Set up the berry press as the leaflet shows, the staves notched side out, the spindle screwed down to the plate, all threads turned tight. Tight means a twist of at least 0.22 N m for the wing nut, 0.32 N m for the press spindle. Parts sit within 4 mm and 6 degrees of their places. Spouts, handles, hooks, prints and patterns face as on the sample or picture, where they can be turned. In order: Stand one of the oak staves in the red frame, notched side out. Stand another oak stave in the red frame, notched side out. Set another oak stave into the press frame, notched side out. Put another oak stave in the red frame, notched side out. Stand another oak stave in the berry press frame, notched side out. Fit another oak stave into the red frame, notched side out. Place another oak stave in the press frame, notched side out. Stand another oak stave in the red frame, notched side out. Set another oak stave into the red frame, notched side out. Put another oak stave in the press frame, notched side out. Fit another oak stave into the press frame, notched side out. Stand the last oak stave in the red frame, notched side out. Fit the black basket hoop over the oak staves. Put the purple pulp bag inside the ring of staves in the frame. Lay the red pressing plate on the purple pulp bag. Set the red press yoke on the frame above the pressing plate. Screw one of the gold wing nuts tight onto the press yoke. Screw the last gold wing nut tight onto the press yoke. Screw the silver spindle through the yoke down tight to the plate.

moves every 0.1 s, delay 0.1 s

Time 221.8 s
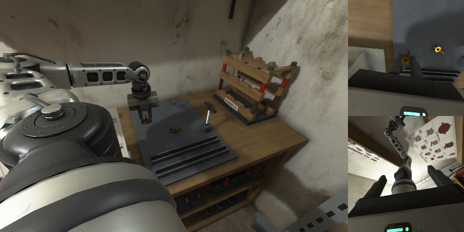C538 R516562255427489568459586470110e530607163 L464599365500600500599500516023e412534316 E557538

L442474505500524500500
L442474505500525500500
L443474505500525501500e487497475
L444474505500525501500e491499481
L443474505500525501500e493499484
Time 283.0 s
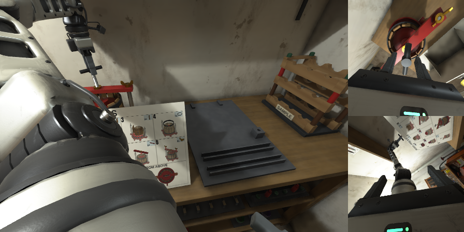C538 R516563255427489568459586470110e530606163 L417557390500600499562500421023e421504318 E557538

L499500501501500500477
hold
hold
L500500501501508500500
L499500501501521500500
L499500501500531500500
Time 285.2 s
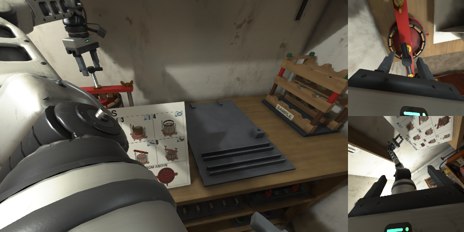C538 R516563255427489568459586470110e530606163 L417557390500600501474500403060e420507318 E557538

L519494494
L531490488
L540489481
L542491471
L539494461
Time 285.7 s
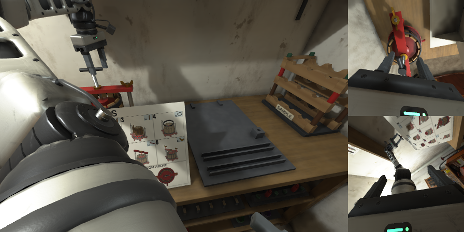C538 R516563255427489568459586470110e530606162 L432553383499600501474500404060e418501311 E557538

L535497455
L533498453
L529499459e491495476
L523499467e490506485
L514500479e491511494
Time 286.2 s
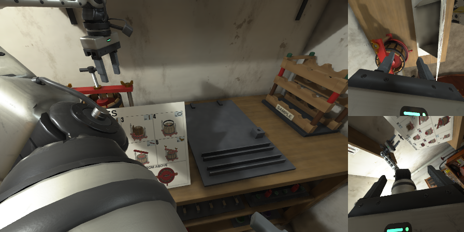C538 R516562255427489568459586470110e530607163 L449551361499600501474501404060e412497297 E557538

L506500491
hold
hold
hold
hold
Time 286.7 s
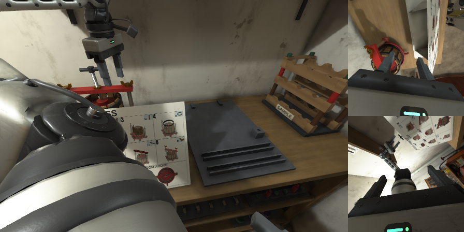C538 R516562255427489568459586470110e530606163 L452551357500600501474501404060e411499297 E557538

hold
hold
hold
hold
hold
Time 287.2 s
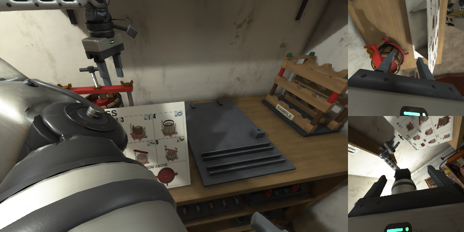C538 R516562255427489568459586470110e530606163 L452551357500600500474500404060e411499297 E557538

done
